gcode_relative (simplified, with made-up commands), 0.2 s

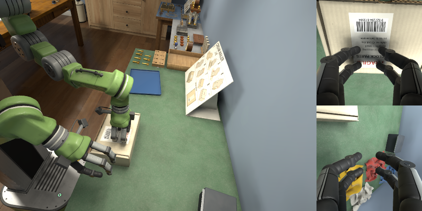R 545 -223 993, 68 0 -74, 74 1 68, 26, tips 18 -21 146, 18 21 147, -18 21 147, -18 -21 147. L 547 -39 908, 1 -1 -100, -1 100 -1, 34, tips 19 25 147, 18 -25 146, -18 -24 146, -18 23 146. Base. Camera 668 -440 1495, 1 71 -70, 99 10 12

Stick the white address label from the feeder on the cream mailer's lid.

T2 G91 G1 X0.4 Y0.0 Z6.6 A0.0 B0.0 C0.0 S34.2
T2 M100 (ring) 0.0 1.2 0.2
